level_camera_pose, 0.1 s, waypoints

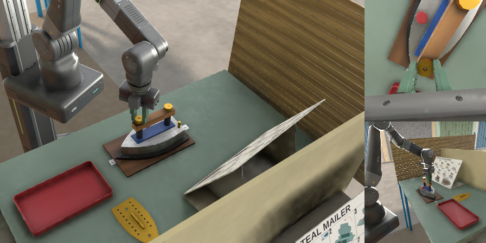R -69 888 915, 0 100 0, 94 0 -34, 25. Base. Camera 1036, 5 70 71, 100 -7 0
R483722479500600500594500466025 B500500500

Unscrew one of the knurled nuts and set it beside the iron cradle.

R483722479500600500594500534000
